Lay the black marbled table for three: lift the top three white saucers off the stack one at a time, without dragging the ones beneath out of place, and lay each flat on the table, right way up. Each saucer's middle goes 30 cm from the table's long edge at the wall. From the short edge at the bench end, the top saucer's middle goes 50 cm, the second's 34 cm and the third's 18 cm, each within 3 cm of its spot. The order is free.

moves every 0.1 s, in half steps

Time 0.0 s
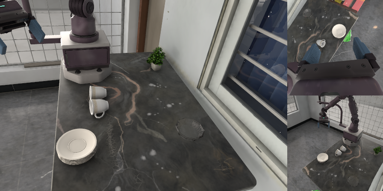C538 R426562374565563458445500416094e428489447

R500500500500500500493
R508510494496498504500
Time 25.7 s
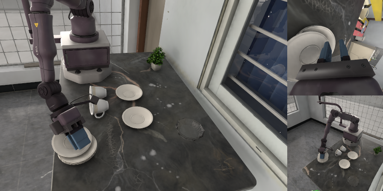C538 R466625342554570454554429455025e432525403

R446480545494500492500
R438488554492500490500
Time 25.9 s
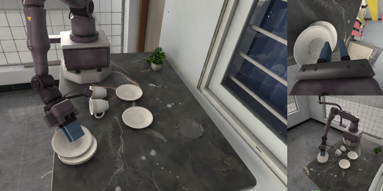C538 R461622347556568452552426456025e428522406

R435492557491500489500
R435496554491500489500
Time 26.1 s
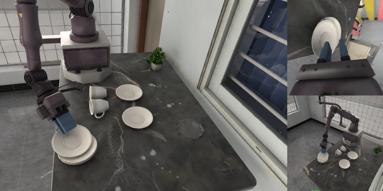C538 R452621355559563450548422459025e423520408

R446506545492500490500
R461518535494498495500
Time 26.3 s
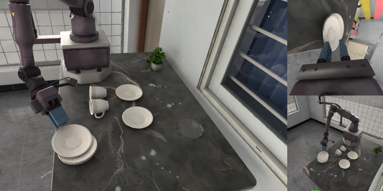C538 R445621360562559447545419462025e417521409

R477528520
R490528508
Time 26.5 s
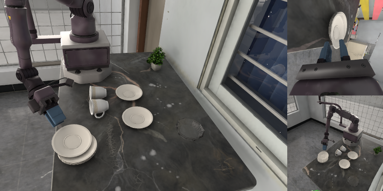C538 R442624363562558447544418463025e415524409

R499518501
R500506500
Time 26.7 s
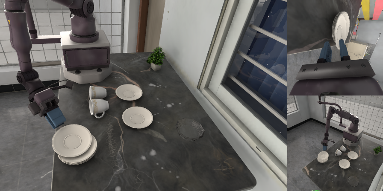C538 R442626363562558447544418463025e414525408

hold
hold
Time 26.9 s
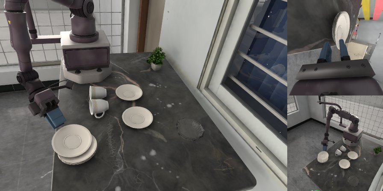C538 R442626363562558447544418463025e414525408

R511506491501500499497
R522512482501500499496
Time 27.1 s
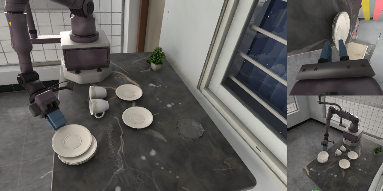C538 R444627361563558448544418463021e415526407

R524514479
R520512481500502500493
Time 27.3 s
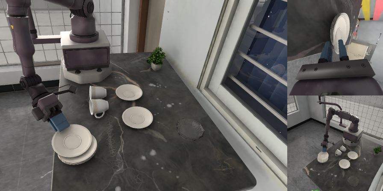C538 R446628360563558448544418463021e416528406

R512506489
R504498498
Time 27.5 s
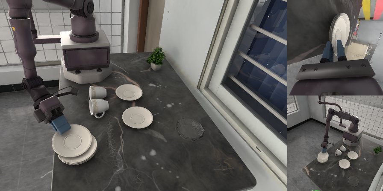C538 R447629358562558447544418462014e417529405

R500496500
hold
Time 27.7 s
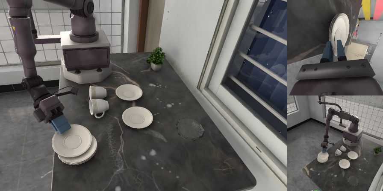C538 R447629358562558447544418462014e417528405

R500500500500500500486
hold
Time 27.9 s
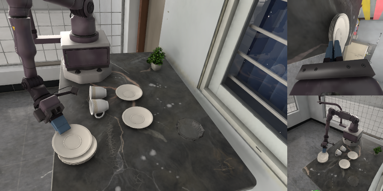C538 R447629358562558447544418462003e417528405

R500498500
R500488500
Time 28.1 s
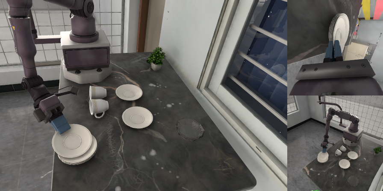C538 R447628358562558447544418462003e417528405

R500476500
R500468500
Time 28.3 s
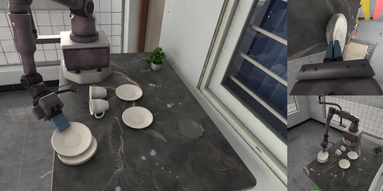C538 R447626358562558447544418462003e417526406

R500466500
R500478500
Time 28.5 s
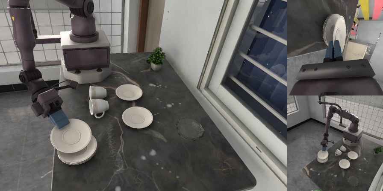C538 R447622358562558447544418462003e418523408

hold
hold
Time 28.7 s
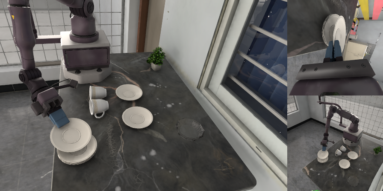C538 R447621358562558447544418462003e418522408

R518492498499498499500
R539486495499494499500
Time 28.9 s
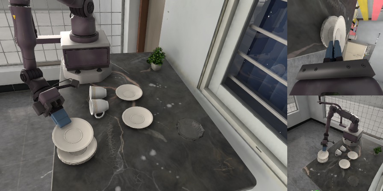C538 R450620358563557448544418463003e418522408

R562490494500492500500
R579498493499490501500
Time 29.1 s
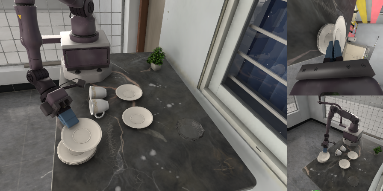C538 R458620357565557450545418465003e421521408

R590502493499488501500
R592504494500488500500
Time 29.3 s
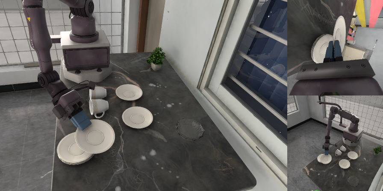C538 R468620356567558453548418467003e426522406

R592506494500488500500
R593508492499490499500
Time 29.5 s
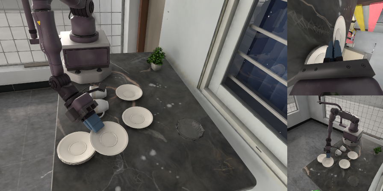C538 R478621356569558456549418469003e431523404

R593510492499490499500
R592514494501488499500e550526486
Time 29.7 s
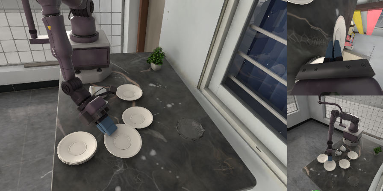C538 R486622355570557458549418471003e436526403

R589516494500488500500
R586518494500490500500
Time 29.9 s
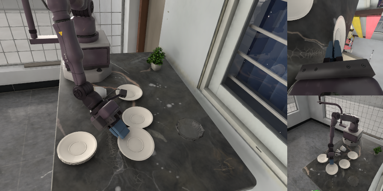C538 R499624354572558462551418474003e441529401

R570526494500492500500
R549532496499494499500
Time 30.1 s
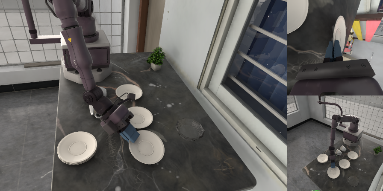C538 R506628353573558464552418475003e446533400

R525530499499496499500
R508524500500498500511
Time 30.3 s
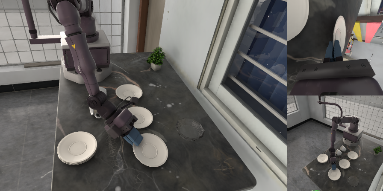C538 R508631353574557465552418476003e448537399

hold
R500504500
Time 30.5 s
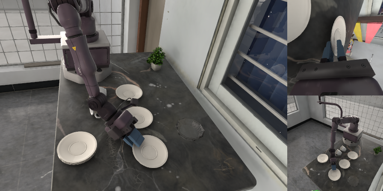C538 R508632353574557465552418476014e448538398

hold
hold
hold
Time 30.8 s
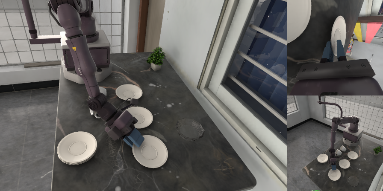C538 R508632353574557465552418476014e448539398

R493504502
R488508505
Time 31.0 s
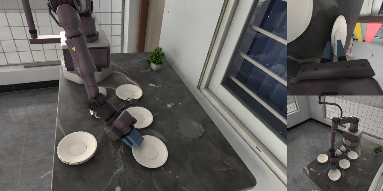C538 R507633354574557465552418476014e448539398

R485510508
R481506509500500500503
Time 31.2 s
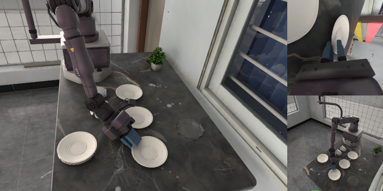C538 R506633354574557465552418476014e447539398

R476500511
R474492511500500500509
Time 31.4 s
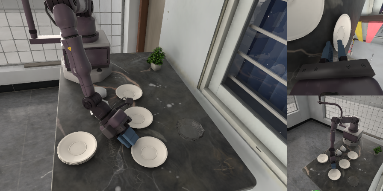C538 R503633356574557465552418476025e446538398

R478474510
R483456507501500501528
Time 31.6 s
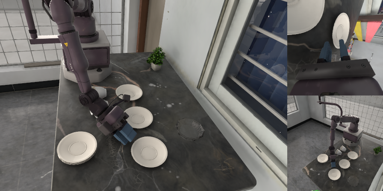C538 R501629357574557465552418476036e444535399

R485438508503500506500
R483426509505500510534
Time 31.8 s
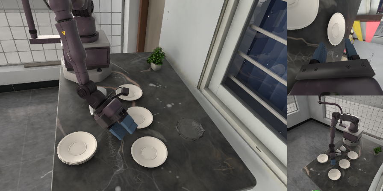C538 R499624357573559465553419475053e442529401

R482426508506500514500
R483432507506500514520
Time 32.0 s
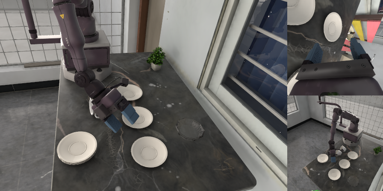C538 R497616358570563467557423473080e441520406

R488448505505500510500
R492464506505500507500
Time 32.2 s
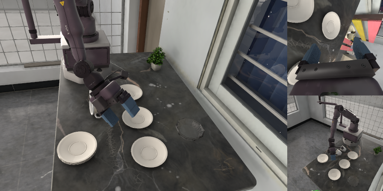C538 R495609359567567468561426471094e441514410

R496480502
hold
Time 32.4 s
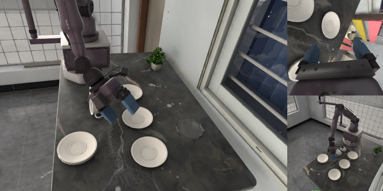C538 R495607359566568469562427471094e441512412

hold
hold
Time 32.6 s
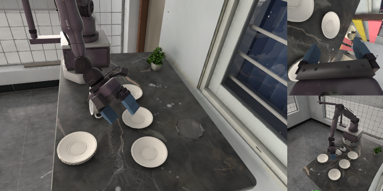C538 R495607359566568469562427471094e441512411

hold
hold
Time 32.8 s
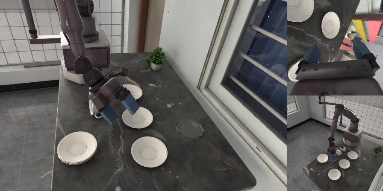C538 R495607359566568469562427471094e441512411

hold
hold
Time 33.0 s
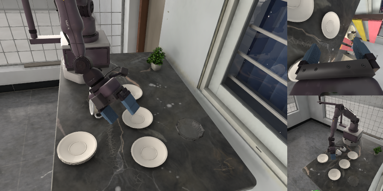C538 R495607359566568469562427471094e441512411

hold
hold
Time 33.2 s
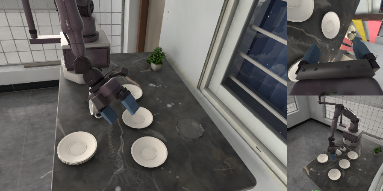C538 R495607359566568469562427471094e441512411

done
